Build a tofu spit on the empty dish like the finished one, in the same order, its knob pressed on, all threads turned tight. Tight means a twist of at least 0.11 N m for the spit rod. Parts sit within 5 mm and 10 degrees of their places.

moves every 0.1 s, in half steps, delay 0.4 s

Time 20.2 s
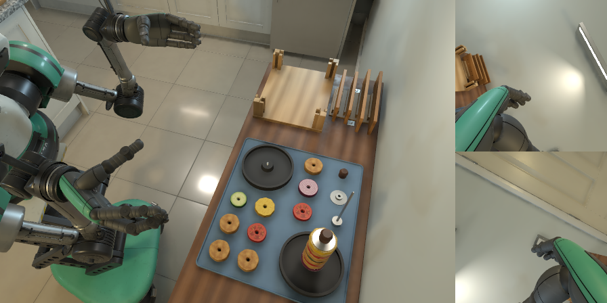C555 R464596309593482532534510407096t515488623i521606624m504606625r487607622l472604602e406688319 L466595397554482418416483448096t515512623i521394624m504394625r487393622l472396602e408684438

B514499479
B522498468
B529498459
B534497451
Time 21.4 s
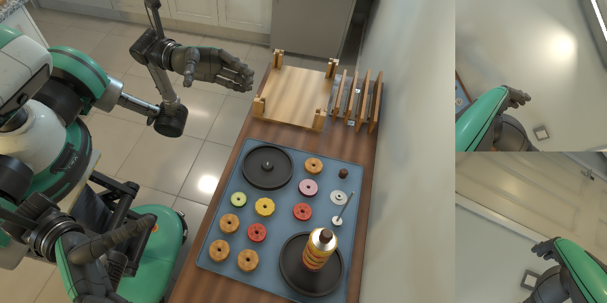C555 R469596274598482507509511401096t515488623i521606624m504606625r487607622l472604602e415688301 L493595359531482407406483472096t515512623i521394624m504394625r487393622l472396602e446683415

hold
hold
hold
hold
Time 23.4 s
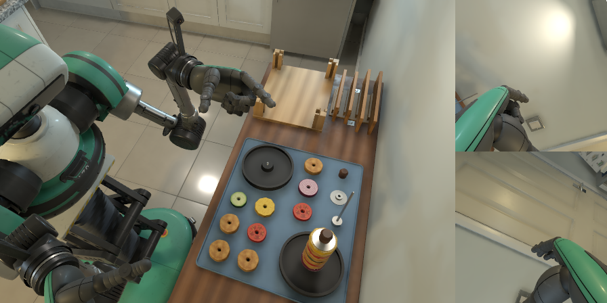C555 R468596262598482498500510401096t515488623i521606624m504606625r487607622l472604602e417688292 L500595344523482404403483480072t515512623i515395624m506456576r490460568l478461564e460683402

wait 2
L514520500508500501500t500498501i500506502e502504528
L528544500516500502500t500493502i500513502e498510543
L545568502523498503500t500488501i500516501e490518546
L553582503527498505500t500487501i500511500
L557590503531500504500i500509500
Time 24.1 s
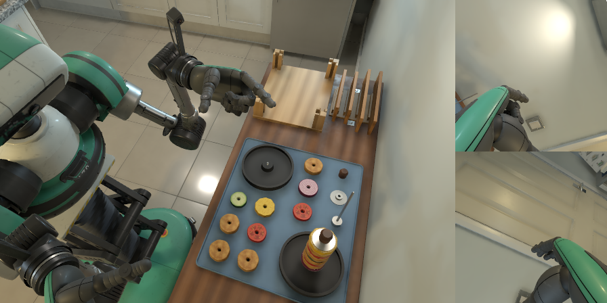C555 R468596262598482498500510401096t515488623i521606624m504606625r487607622l472604602e417688292 L500595344523482404403483480072t515512623i515395624m506456574r490460567l479461560e460683402

L557590501531500504500i500511500
L559588500531498504500t500496499i500511500
L559588500533498506500t500493499i500505500
L559588500533498506500t500491500i500505500
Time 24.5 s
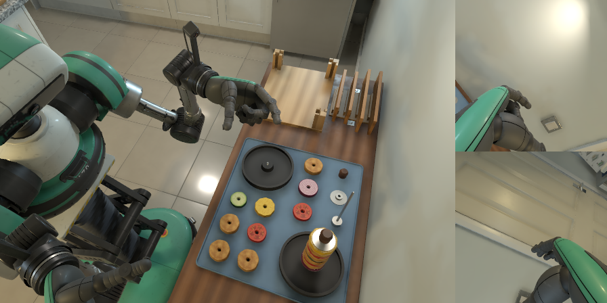C555 R468596262598482498500510401096t515488623i521606624m504606625r487607622l472604602e417688292 L509608344524497403404484477052t515501626i515411626m506456574r490460567l479461560e458686411

L557588501531498504500t500491500
L557588501531500504500t500500499i500502500
L557588501531500504500t500494499i501509498m500500499r500499498l500500499e506490517
L559588500531498504500t500499500i500501500m500501500r500499499e510488513
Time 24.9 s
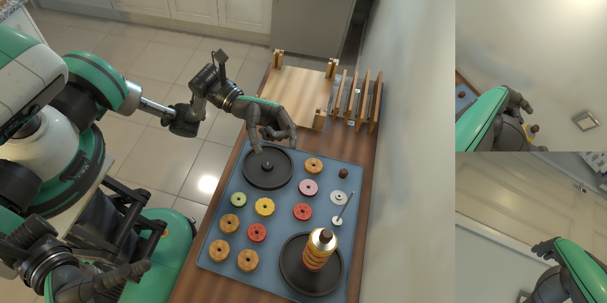C555 R468596262598482498500510401096t515488623i521606624m504606625r487607622l472604602e417687292 L521628345524520405404487473038t515493625i515423626m506456574r490460567l479461560e456688418

L558588498531498504500t500495500m500500501e511488505
L558588498533498504500t500496500i500501500m500500501
L556588499533498504500t500487498i501512497m500500497r500500498l501499498
L556590499531498504500t500498500i500498500m500500499r500500501l501500500
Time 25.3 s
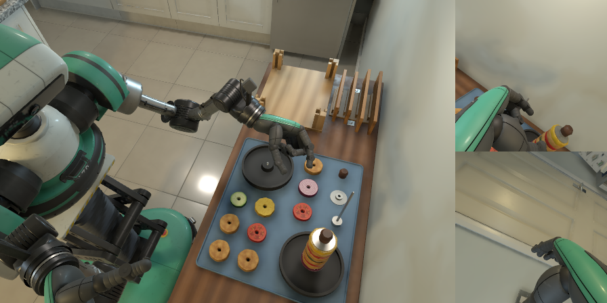C555 R468596262598482498500510401096t515488623i521606624m504606625r487607622l472604602e417687292 L533648345523542412405490471029t515486624i515428625m506456574r490460566l479461560e456687422

L558588498531498504500m500500501r500500501l500500501
L558588498531498504500
L556584497529498502500
L544568496525498503500
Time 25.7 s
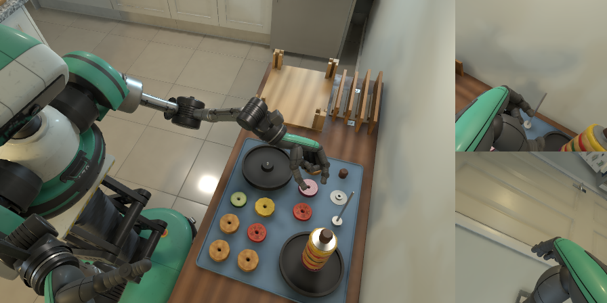C555 R468596262598482498500511401096t515488623i521606624m504606625r487607622l472604602e417687292 L545667345522562424405494468019t515479624i516432624m506457574r490460565l479461559e459685422

L530546498516498502500
L514520498508498499500
hold
L498498500500500500500
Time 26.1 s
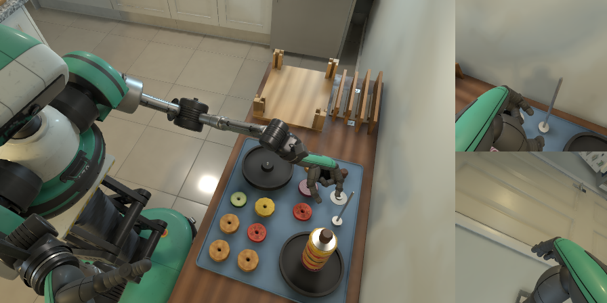C555 R468596262598482498500511401096t515488623i521606624m504606625r487607622l472604602e417687292 L558687345520577440406498467023t515480624i515426625m506457574r490460566l478461560e462681416

hold
hold
L504512483
L510526468
